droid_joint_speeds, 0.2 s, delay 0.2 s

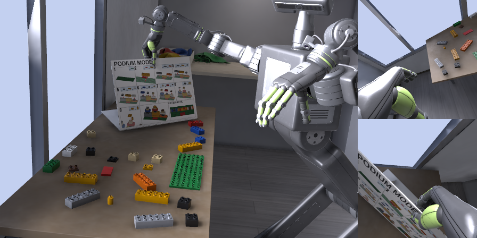R joints 111 80 -86 66 72 -104 40, 383 -634 1018, -20 32 -93, 46 -80 -38, 0, tips 16 41 124, 21 53 125, 4 52 124, -12 49 122, -27 51 109. L joints 66 121 -39 132 107 -68 21, 282 398 1051, 0 0 -100, -100 0 0, 96, tips 15 12 123, 21 -106 124, 4 -106 125, -13 -107 122, -28 -104 102. Torso joints 336. Base. Camera 763 1215 1293, -26 -93 -27, -97 25 6

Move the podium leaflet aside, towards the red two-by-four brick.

[0.03, -0.25, -0.26, -0.63, 0.08, 0.29, -0.32, 1.00, 0.000, 0.000, 0.000, 0.000, 0.000, 0.000, 0.000, 0.000, 0.000, 0.000, 0.000, 0.000, 0.000, 0.000, 0.000, 0.00, -0.01, 0.03, -0.01, 0.02, -0.02, 0.00, 0.00, 0.000, 0.000, 0.000, 0.000, 0.000, 0.000, 0.000, 0.000, 0.000, 0.000, 0.000, 0.000, 0.000, 0.000, 0.000, -0.007, 0.000, 0.000, 0.00]
